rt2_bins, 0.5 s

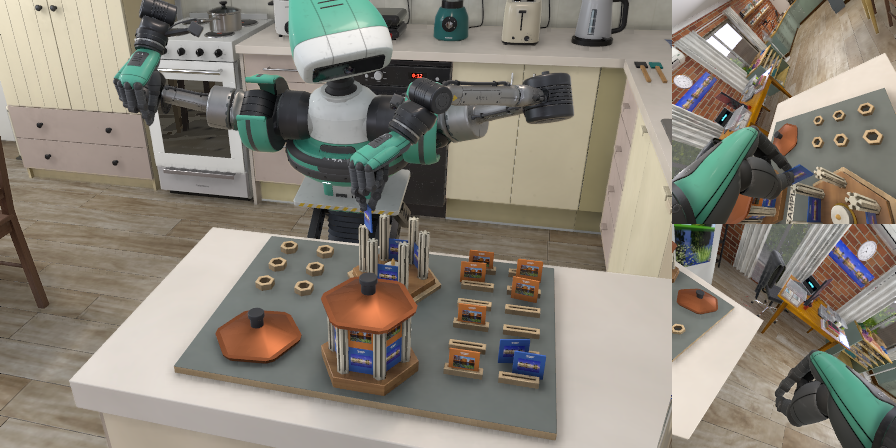R 399 -325 287, 0 0 -100, 99 -12 0, 0, tips 13 40 123, 18 50 125, 6 44 68, -10 41 60, -22 40 55. L 506 165 191, 17 -1 -99, -55 83 -10, 0, tips 15 -39 124, 16 -53 126, 7 -44 66, -10 -41 58, -22 -41 53. Base. Camera 1543 412 718, -85 -25 -47, -27 96 -3

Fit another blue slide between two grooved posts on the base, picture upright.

0 128 128 128 128 128 128 255 128 128 128 128 128 128 128 128 128 128 128 128 128 128 128 128 128 121 128 128 132 255 128 128 128 128 128 128 128 128 128 128 128 128 128 128 128 128 128 128
